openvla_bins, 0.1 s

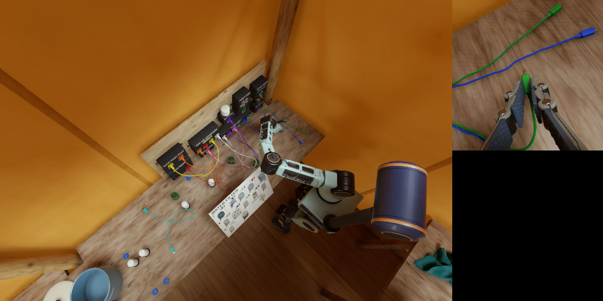R 402 -156 1559, 52 9 85, 47 80 -37, 12. Base. Camera 1453, -3 -40 -91

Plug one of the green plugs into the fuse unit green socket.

117 127 129 127 117 102 0 128 128 128
